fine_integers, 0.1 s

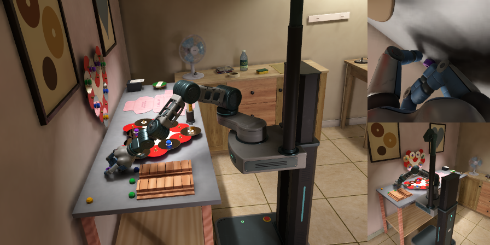R 756 46 9, 77 -17 -61, 22 98 0, 42, tips 0 -30 158, -23 0 97, 0 30 158, 14 0 130. Base. Camera 390 1329 793, -1 -91 -41, -100 5 -9
75633,4563,938,2459,22201,-1190,4157,0,-3037,15764,-2269,0,9731,0,3021,15761,1439,0,13025,0,0,0

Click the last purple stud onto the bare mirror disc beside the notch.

75618,4547,950,2455,22206,-1194,3501,0,-2437,15864,-2329,0,9866,0,2621,15861,1768,0,12703,20,0,-2
